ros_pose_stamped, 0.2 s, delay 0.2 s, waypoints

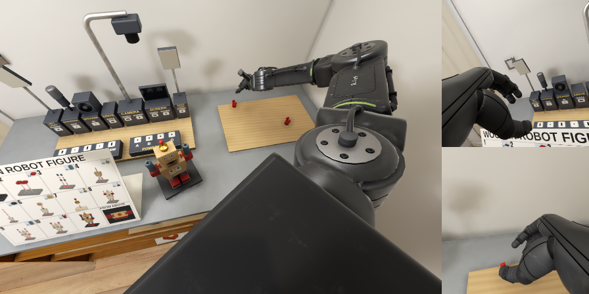R 533 -566 989, 51 26 -82, 44 -90 -1, 20, tips 13 17 105, 13 62 106, 5 36 62, -8 34 55, -18 33 50. L 581 200 1214, 38 -34 -86, -92 0 -40, 35, tips 13 -15 104, 20 -63 105, 5 -63 106, -8 -33 55, -18 -33 50. Base. Head -43 57. Camera 104 -49 1531, 39 -37 -84, -68 -73 0
right_pose: {position: {x: 0.5334, y: -0.5664, z: 0.9891}, orientation: {x: -0.930, y: -0.215, z: -0.290, w: 0.070}}
right_gripper: {position: 0.0200}
right_thumb: {thumb_x: 0.0127, thumb_y: 0.0166, thumb_z: 0.1048}
right_index: {index_x: 0.0130, index_y: 0.0623, index_z: 0.1060}
right_middle: {middle_x: 0.0050, middle_y: 0.0361, middle_z: 0.0621}
right_ring: {ring_x: -0.0081, ring_y: 0.0338, ring_z: 0.0553}
right_little: {little_x: -0.0177, little_y: 0.0328, little_z: 0.0502}
left_pose: {position: {x: 0.5809, y: 0.1996, z: 1.2139}, orientation: {x: -0.657, y: 0.707, z: -0.262, w: 0.023}}
left_gripper: {position: 0.0353}
left_thumb: {thumb_x: 0.0126, thumb_y: -0.0149, thumb_z: 0.1042}
left_index: {index_x: 0.0204, index_y: -0.0628, index_z: 0.1051}
left_middle: {middle_x: 0.0054, middle_y: -0.0628, middle_z: 0.1055}
left_ring: {ring_x: -0.0084, ring_y: -0.0333, ring_z: 0.0548}
left_little: {little_x: -0.0180, little_y: -0.0327, little_z: 0.0498}
base: {forward: 0.0000, left: 0.0000, turn_left: 0.000}
head: {pan: -0.753, tilt: 1.000}

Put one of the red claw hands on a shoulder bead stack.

right_pose: {position: {x: 0.5373, y: -0.5877, z: 0.9325}, orientation: {x: -0.946, y: -0.054, z: -0.318, w: 0.019}}
right_gripper: {position: 0.0198}
right_thumb: {thumb_x: 0.0129, thumb_y: 0.0168, thumb_z: 0.1048}
right_index: {index_x: 0.0129, index_y: 0.0617, index_z: 0.1060}
right_middle: {middle_x: 0.0050, middle_y: 0.0362, middle_z: 0.0623}
right_ring: {ring_x: -0.0081, ring_y: 0.0337, ring_z: 0.0553}
right_little: {little_x: -0.0175, little_y: 0.0328, little_z: 0.0504}
left_pose: {position: {x: 0.5809, y: 0.1998, z: 1.2139}, orientation: {x: -0.656, y: 0.707, z: -0.263, w: 0.023}}
left_gripper: {position: 0.0364}
left_thumb: {thumb_x: 0.0128, thumb_y: -0.0145, thumb_z: 0.1042}
left_index: {index_x: 0.0204, index_y: -0.0627, index_z: 0.1050}
left_middle: {middle_x: 0.0054, middle_y: -0.0627, middle_z: 0.1055}
left_ring: {ring_x: -0.0085, ring_y: -0.0334, ring_z: 0.0540}
left_little: {little_x: -0.0174, little_y: -0.0326, little_z: 0.0488}
head: {pan: -0.749, tilt: 0.998}
